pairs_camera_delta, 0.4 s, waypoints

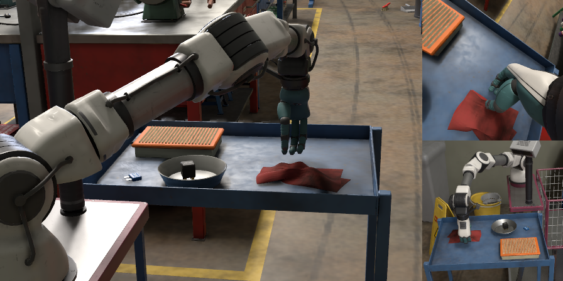R 168 13 1573, -11 97 -20, 24 22 94, 23, tips 15 28 124, 21 66 126, 4 66 125, -13 66 122. Camera 576, -3 -95 -32

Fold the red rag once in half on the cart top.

position x=+59 y=-38 z=+0 rotation rx=+16.3 ry=+1.9 rz=-4.4 grip=+13 thumb thumb_x=+0 thumb_y=-7 thumb_z=+0 index index_x=+0 index_y=+6 index_z=+0 middle middle_x=+0 middle_y=+6 middle_z=+0 ring ring_x=+1 ring_y=+7 ring_z=+0
